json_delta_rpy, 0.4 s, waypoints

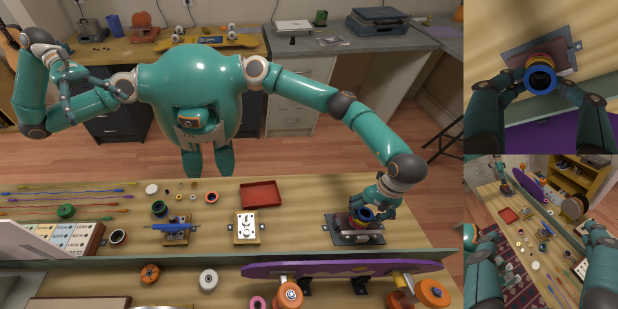R 277 -240 1214, 61 59 -53, 74 -67 10, 126, tips 0 -75 146, 12 74 147, -12 74 147. L 548 495 902, 0 1 -100, 51 86 0, 37, tips 0 28 146, 12 -29 146, -12 -25 146. Base. Camera 808 72 1543, -67 5 -74, 12 99 -4

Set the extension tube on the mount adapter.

{"right": {"position": {"x": 0.4, "y": 0.4, "z": -0.2}}, "left": {"position": {"x": -2.8, "y": -0.6, "z": -3.0}, "rotation": {"roll": -0.4, "pitch": 0.3, "yaw": -49.5}, "grip": 0.18, "thumb": {"thumb_x": 0.0, "thumb_y": -17.0, "thumb_z": -5.0}, "index": {"index_x": 0.0, "index_y": 14.3, "index_z": -3.5}, "middle": {"middle_x": 0.0, "middle_y": 11.5, "middle_z": -2.7}}}
